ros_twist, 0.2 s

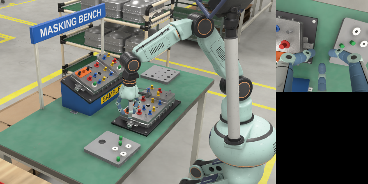R 326 393 117, 0 -1 -100, 34 94 -1, 35, tips 0 -26 146, 22 13 146, -22 13 147. Base. Camera -379 1573 949, 43 -77 -46, -86 -51 4

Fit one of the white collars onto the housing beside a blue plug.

twist: {linear: {x: -0.093, y: 0.142, z: -0.011}, angular: {x: -0.01, y: 0.03, z: 0.65}}
gripper: {position: 0.035}
thumb: {thumb_x: 0.000, thumb_y: 0.000, thumb_z: 0.000}
index: {index_x: 0.000, index_y: 0.000, index_z: 0.000}
middle: {middle_x: 0.000, middle_y: 0.000, middle_z: 0.000}
cmd_vel: {linear: {x: 0.000, y: 0.000}, angular: {z: 0.00}}
